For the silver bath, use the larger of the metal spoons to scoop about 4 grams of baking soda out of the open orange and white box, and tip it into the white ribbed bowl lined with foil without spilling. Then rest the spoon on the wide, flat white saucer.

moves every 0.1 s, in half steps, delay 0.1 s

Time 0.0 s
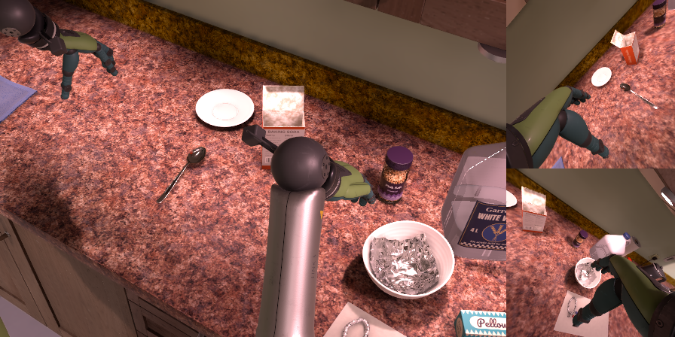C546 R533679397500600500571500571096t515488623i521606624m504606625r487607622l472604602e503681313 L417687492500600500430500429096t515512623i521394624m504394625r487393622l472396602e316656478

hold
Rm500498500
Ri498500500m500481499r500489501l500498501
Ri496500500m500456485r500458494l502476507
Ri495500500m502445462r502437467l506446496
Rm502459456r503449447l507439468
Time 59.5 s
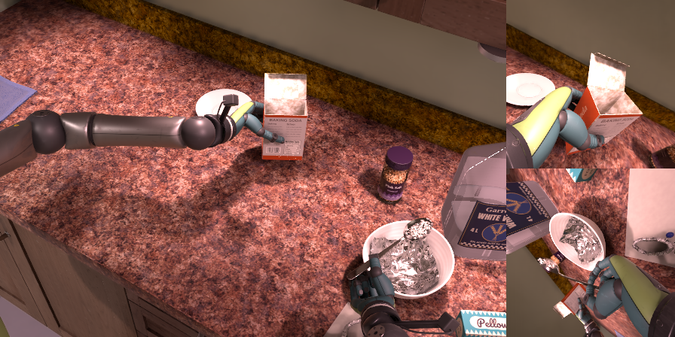C546 R559721405490481598523595521000t518538606i520552608m506545562r490543556l478542551e494722298 L518729503588548501500502400051t515493625i521428625m504428625r487428622l472428609e391711480

hold
hold
R501502496493498493500 L497516500500498500500
R503504494485498489500 L497532500t501474497m500505499l501501500e498512496
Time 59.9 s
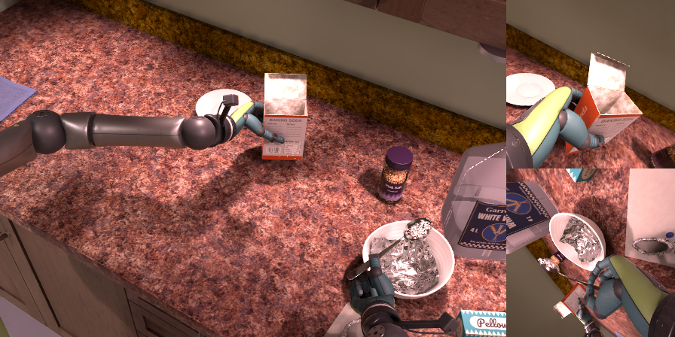C546 R559721405490481598523595521000t518538606i520552608m506545562r490543556l478542551e494722298 L518729503588548501500502400051t515493625i521428625m504428625r487428622l472428609e391711480

R504504493478500486500 L499538499e498514496
R505506491471500482500 L499530499500498497500e498512496
R507508490469500480500 L499522499
R508506488468502479500 L500516500500500500500
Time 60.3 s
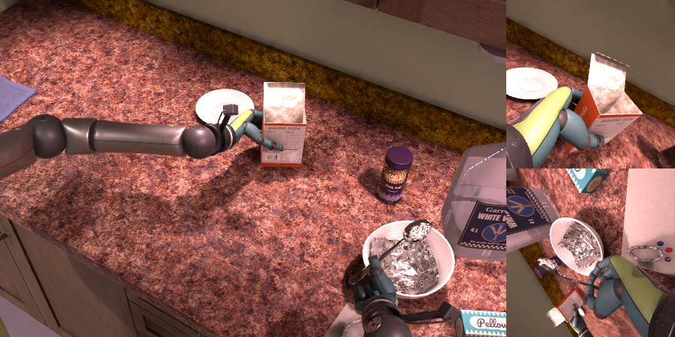C546 R560723404488498599532594506000t519538606i520552608m506545562r490543556l478542551e496717297 L518735503588547502501502400051t515493624i521428625m504428625r487428622l473428609e391714479

R507506490468500479500e512464495 L500510500
R505506491468500479500
R504508490469500480500
R505508491469500480500 L499500501
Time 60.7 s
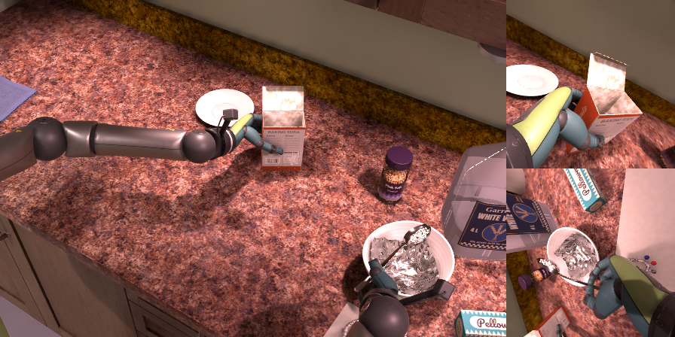C546 R561726401490523597546587484000t519538606i520552608m506545562r490543556l478542551e498710296 L518738503588547502501502400051t515493624i521428625m504428625r487428622l473428609e391715478

R505508491468500479500
R504506493468500479500
R504504493468500479500
R503502494469500480500
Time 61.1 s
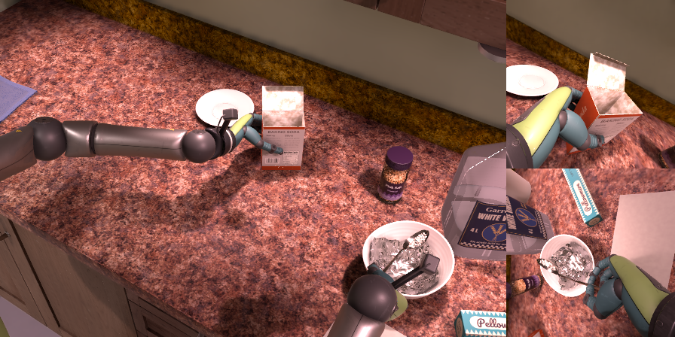C546 R562728399495546589559573465000t519538606i520552608m506545562r490543556l478542551e500706298 L518738503588547502501502400051t515493624i521428625m504428625r487428622l473428609e391715478

R503500497469500480500
R503500497468500479500t503510495i501490494
R503498497468500479500
R503496497471502479500
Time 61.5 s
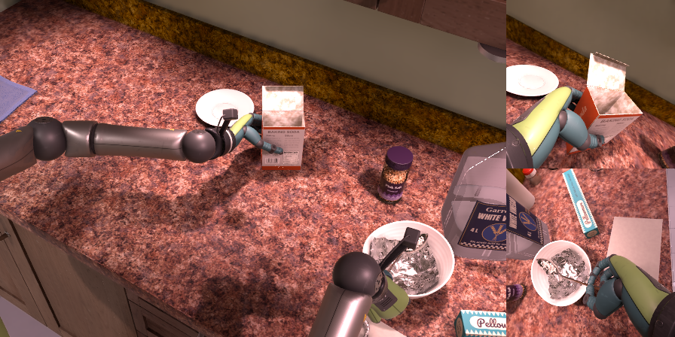C546 R563729397504566575568553450000t519538606i520552608m506545562r490543556l478542551e501702302 L518738503588547502501502400051t515493624i521428625m504428625r487428622l473428609e391715478

R501498499471502479500e506478524
R501498499468500479500
R501498499468500479500
R501500499469500480500
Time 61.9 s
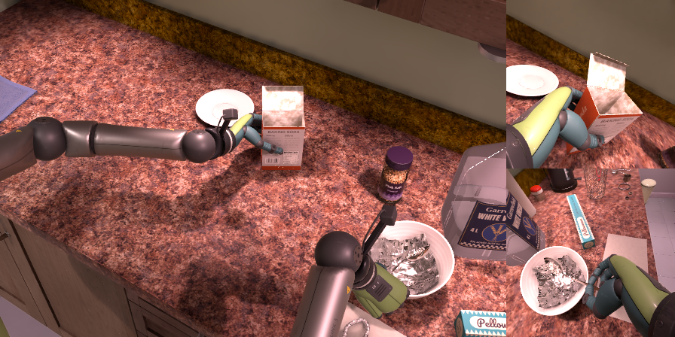C546 R564729396516580558574529440000t520538606i519551608m506545562r490543556l478542551e502697307 L518738503588547502501502400051t515493624i521428625m504428625r487428622l473428609e391715478

R501500499471500482500
R500500500472500483500
R501500499478500486500
R500500497485500489500
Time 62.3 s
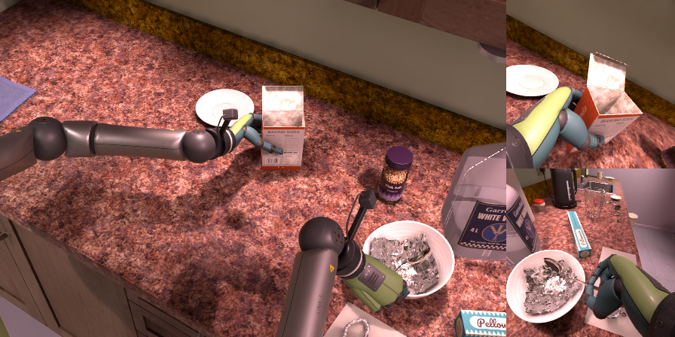C546 R565729395526587541577508436000t520538606i519551608m506545562r490543556l478542551e503695312 L518738503588547502501502400051t515493624i521428625m504428625r487428622l473428609e391715478

R500500497
R500500500499500499500
hold
hold
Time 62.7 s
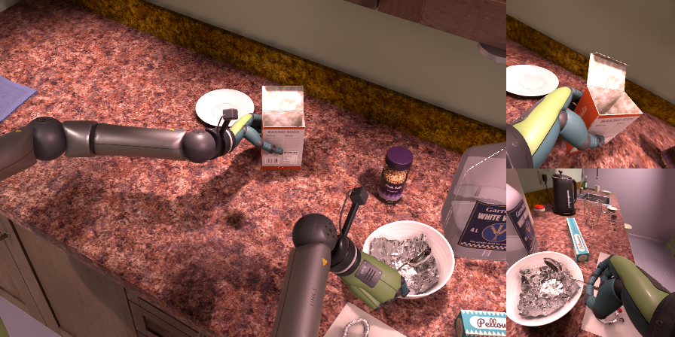C546 R565729394531589533577497436000t520538606i519551608m506545562r490543556l478542551e503695314 L518738503588547502501502400051t515493624i521428625m504428625r487428622l473428609e391715478

R487492518504502501500 Lt500487500i500507499m500502500r500502500
R474482535509504502500e499490526 Lt499500500i500501500m500501500r500501500l499500500
R460478553513506506500t501511494e498490538 Lt500501500i500499500m500499500r500499500l500499500
R455478562516508506500t501509495i502492495e497494545 Lt500501500i500498500m500498500r500498500l500498500
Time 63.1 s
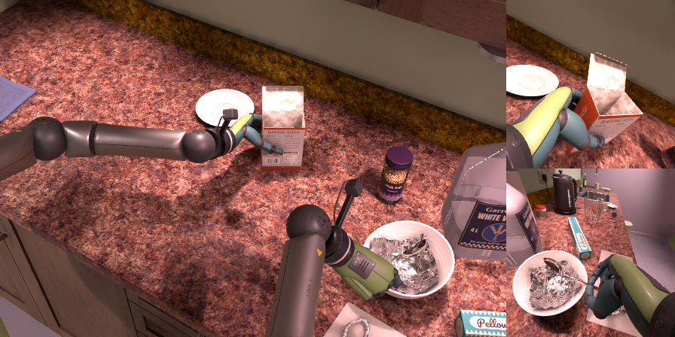C546 R562727399531588536576500435000t519538606i519551608m506545562r490543556l478542551e503694317 L518738503588547502501502400054t515496624i521427626m504427626r487428622l473428609e391715478

R450484571517508508500t500507496i501494496e493500553 Lt501500500i500497500m500497500r500497500l501497500
R447492574519510509500e490506556 Lt500501500i500497500m500497500r500497500l500497500
R443504578522510509500e486512557 Lt500506500i500488500m500488500r500488500l500487500
R441512581522510509500e483516558 Lt500510500i500482500m500482500r500481499l499481498
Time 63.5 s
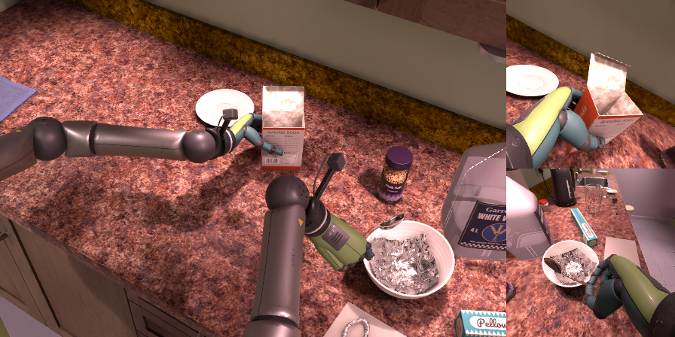C546 R550724415528584546570514430000t519538606i519551608m506545562r490543556l478542551e501694327 L518738503588547502501502400059t515497624i521424626m504424626r487424622l473424609e391715478

R441518581522510509500i502493495e481520561 Lt500513499i500480500m500480500r500479499l499479495
R442524580522510509500e476522559 L497500500t500507499
R442526580522510509500t500508495i501492494e473522559 L482500500l500495498
R442524580520510507500t500507496e471522560 L463498499
